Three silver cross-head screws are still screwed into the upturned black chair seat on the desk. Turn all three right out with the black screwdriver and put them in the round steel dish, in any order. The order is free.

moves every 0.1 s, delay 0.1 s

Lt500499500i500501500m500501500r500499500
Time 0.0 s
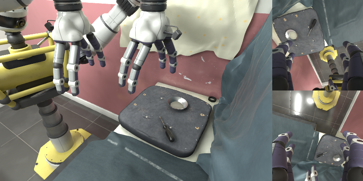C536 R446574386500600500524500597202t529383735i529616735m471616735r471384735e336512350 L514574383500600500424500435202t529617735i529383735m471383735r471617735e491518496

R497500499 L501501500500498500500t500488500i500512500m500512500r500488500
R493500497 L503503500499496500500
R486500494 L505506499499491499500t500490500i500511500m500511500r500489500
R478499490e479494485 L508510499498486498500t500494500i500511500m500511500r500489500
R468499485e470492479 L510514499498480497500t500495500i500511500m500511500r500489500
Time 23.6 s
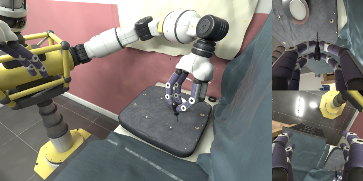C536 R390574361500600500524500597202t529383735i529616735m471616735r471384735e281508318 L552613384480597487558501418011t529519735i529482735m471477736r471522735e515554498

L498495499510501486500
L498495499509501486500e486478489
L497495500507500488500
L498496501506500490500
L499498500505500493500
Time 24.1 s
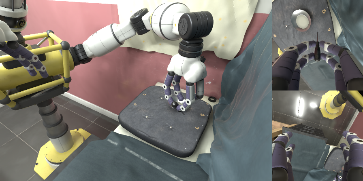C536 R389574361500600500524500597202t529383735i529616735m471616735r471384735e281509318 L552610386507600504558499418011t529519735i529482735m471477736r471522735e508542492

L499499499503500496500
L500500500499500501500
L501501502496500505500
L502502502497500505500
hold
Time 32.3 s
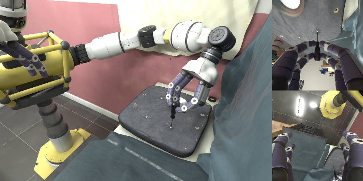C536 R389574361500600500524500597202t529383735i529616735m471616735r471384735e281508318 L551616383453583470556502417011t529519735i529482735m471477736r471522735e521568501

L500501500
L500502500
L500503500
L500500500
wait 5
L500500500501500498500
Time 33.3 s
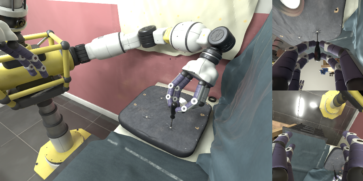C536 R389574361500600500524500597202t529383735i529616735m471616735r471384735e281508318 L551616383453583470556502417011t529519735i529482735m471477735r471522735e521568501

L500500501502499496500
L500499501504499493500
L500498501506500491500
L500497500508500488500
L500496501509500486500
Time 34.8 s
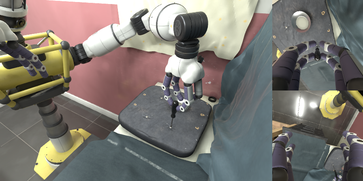C536 R389574361500600500524500597202t529383735i529616735m471616735r471384735e281508318 L552611385509599505557499418011t529519735i529482735m471477735r471523735e510544493

L500501501499500501500
L502502501497500505500
L502502501497500504500
hold
hold
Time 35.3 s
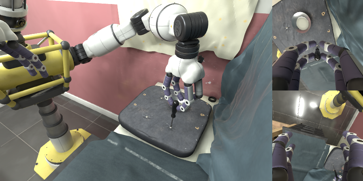C536 R390574361500600500524500597202t529383735i529616735m471616735r471384735e281508318 L552611385508600503557498418011t529519735i529482735m471477735r471523735e510545494

hold
hold
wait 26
L500504500
L500507500
L501510501
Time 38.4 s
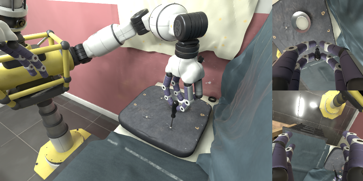C536 R389574361500600500524500597202t529383735i529616735m471616735r471384735e281508318 L552611385508600503557498418011t529519735i529482735m471477735r471523735e510545494

L501512501
L501514500
L502515500
L502515501502498499500
L501514502502496499500
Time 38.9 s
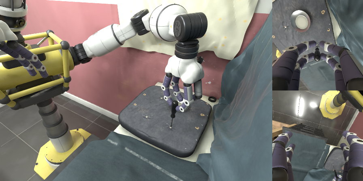C536 R389574361500600500524500597202t529383735i529616735m471616735r471384735e281508318 L552612385507600502557498418011t529519735i529482735m471476735r471521734e511545494

L500514502502493499500r500454476
L500514503502489499500r500454477
L500514503502486499500
L499514503502483499500r500454478
L498514504503481499500r500455478e497496496
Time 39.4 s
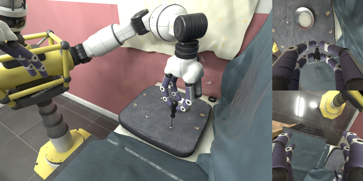C536 R389574361500600500524500597202t529383735i529616735m471616735r471384735e281508318 L551612386506600503569498428011t529519735i529482735m471475735r471520733e511545495

L498514504503479499500r500455479e496495496
L498514503503478499500
L497514503503478499500r500455480
L497514502503479499500r500456480
L496514502503478499500r500456480
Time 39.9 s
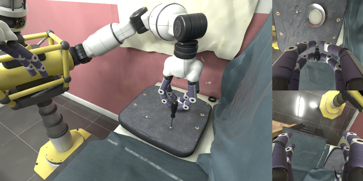C536 R389574361500600500524500597202t529383735i529616735m471616735r471384735e281509318 L549612387504600505591498458011t529519735i529482735m471475735r471521733e509542495

L497514502503477500500r500456480
L497513502503477500500
L497513501503479500500r500456481
L497513500503481500500
L498513501503483500500e497498493
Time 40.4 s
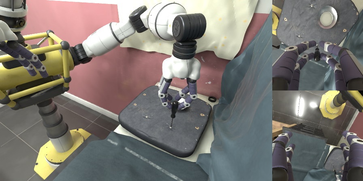C536 R389574361500600500524500597202t529383735i529616735m471616735r471384735e281509318 L546612388502600506600498499011t529519735i529482735m471476735r471522734e508541494

L498513501503486501500e498499493
L499513501503491501500r500456481e499501494
L500514500503494501500
hold
L501513501503499501500m500549475
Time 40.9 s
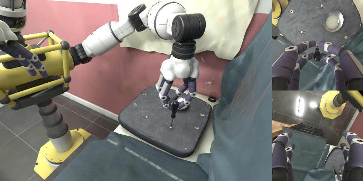C536 R389574361500600500524500597202t529383735i529616735m471616735r471384735e281509318 L545612388501600506598498518011t529519735i529482735m471476735r471522734e507539494

hold
hold
Lr500456482
L501513501503498501500
L499508500503490501500m500549476
L497504499503481501500r500456481
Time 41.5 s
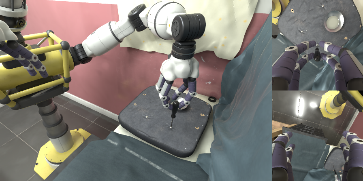C536 R389574361500600500524500597202t529383735i529616735m471616735r471384735e281509318 L545612388501600506597498523011t529519735i529482735m471477735r471522735e507539494

L494503497502470501500
L492504496502461502500r500455480
L492504494501456502500e494493491
L493504492501456501500
L494504492501457501500r500454479
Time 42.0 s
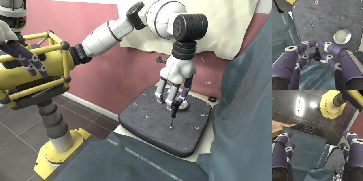C536 R389574361500600500524500597202t529383735i529616735m471616735r471384735e281508318 L541612385496600506559498581011t529519735i529482735m471477735r471523736e504535491

L496504491500459501500
L498504492499465502500r500454478e502503499
L499504495499475502500e506508501
L500504497499487501500e505506502
Lr500453477
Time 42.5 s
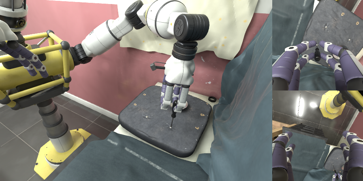C536 R389574361500600500524500597202t529383735i529616735m471616735r471384735e281509318 L540612382493600503508498600011t529519735i529482735m471477735r471523736e503535490

hold
Lm500549475
L500504500500502501500
L500501502500512501500r500453476
L501499505500524501500
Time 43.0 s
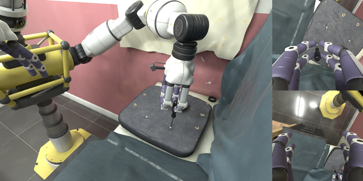C536 R389574361500600500524500597202t529383735i529616735m471616735r471384735e281509318 L540612382493600503516498599011t529519735i529482735m471477735r471522736e504535490

L503499508500536501500
L505499509499545501500
L506500509500548501500r500452475
L508501508501548500500e505508502
L509500506501548500500m500549474r500452474e503505501
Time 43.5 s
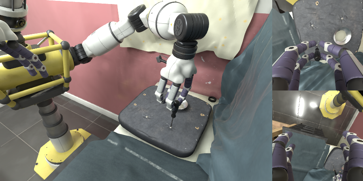C536 R390574361500600500524500597202t529383735i529616735m471616735r471384735e281509318 L542611387496600507577499564011t529519735i529482735m471477735r471522736e507539491

L510500504500549500500e504506501
L511500502500549500500e505507502
L510501500500547499500r500452474e505507502
L510500498500546499500e504506502
L510500497500546499500e504506501
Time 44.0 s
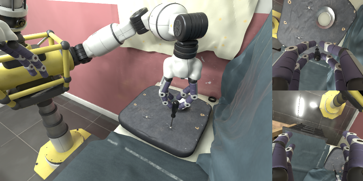C536 R389574361500600500524500597202t529383735i529616735m471616735r471384735e281508318 L548611388503600507597499477011t529519735i529482735m471477735r471522735e509543493

L509500495500546500500
L508500494500547500500
L507500492500546499500
L505501491500546499500m500550474
L504501490500547499500e503506500
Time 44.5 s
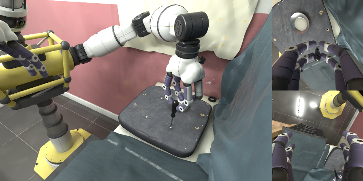C536 R389574361500600500524500597202t529383735i529616735m471616735r471384735e281509318 L553611384508600502534499406011t529519735i529482735m471477735r471522735e512549493

L502500490500546499500e502504501
L500500490500546499500e503506500
L498500490500545500500e503508500
L497501490500546500500e503508498
L495501491500546500500r500452474
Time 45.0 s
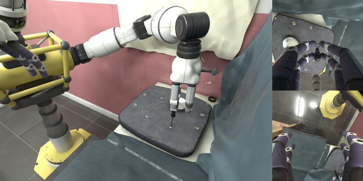C536 R390574361500600500524500597202t529383735i529616735m471616735r471384735e281509318 L553611378507600495457499410011t529519735i529482735m471476735r471522735e514552493

L493501492500547499500
L492500494500547499500
L490500495500548500500
L490500496500548500500e501505498
L490500498500548500500e501505497
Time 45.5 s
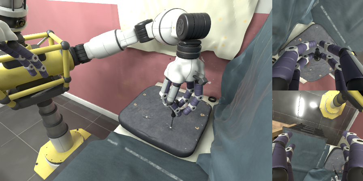C536 R390574361500600500524500597202t529383735i529616735m471616735r471384735e281509318 L548611375500600492401499488011t529519735i529482735m471476736r471522735e516557491

L489500500500548500500e502507495
L489501503500549500500e502506496
L490501504500547500500e501504496
L492501505501541500500
L495503504501531500500
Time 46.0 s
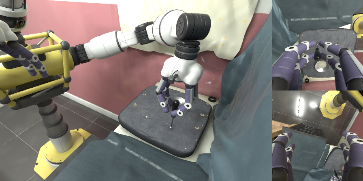C536 R389574361500600500524500597202t529383735i529616735m471616735r471384735e281509318 L542611376494600494423499564011t529519735i529482735m471476736r471522735e516560490

L499504502501510500500
L502504498500485500500
L506504495500466501500
L509504494500454501500e499496503
L511504495500450500500e498493505
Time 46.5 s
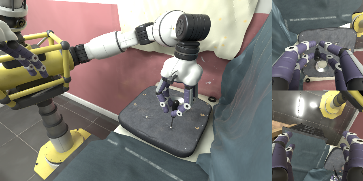C536 R389574361500600500524500597202t529383735i529616735m471616735r471384735e281509318 L543612375495600494415498552011t529519735i529482735m471476735r471522735e517560490

L512504497499450500500e499494507
L512504500499451500500e500496507
L512504502499450500500e500496508
L511504504499451499500e499493509
L511504506499452499500e499493509
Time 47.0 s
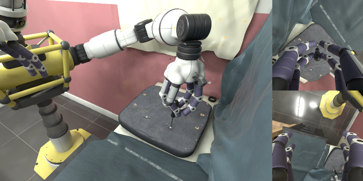C536 R389574361500600500524500597202t529383735i529616735m471616735r471384735e281509318 L549612375502600493411499455011t529519735i529482735m471476736r471522735e515555491

L510504507499452499500e499494508
L508504508499452499500e499494506
L506504509499453499500e498493507
L505504510499452499500e498492506
L503504511500452499500e497492504
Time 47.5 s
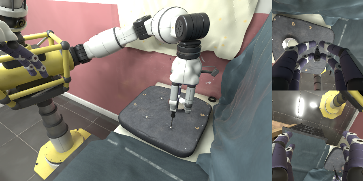C536 R389574361500600500524500597202t529383735i529616735m471616735r471384735e281509318 L553612379507600496470499405011t529519735i529482735m471476735r471522735e514552493

L501504511500451499500e497492503
L498504511500451499500e497492502
L497504511500452500500e497492500
L496504510500453500500
L494504508501452499500
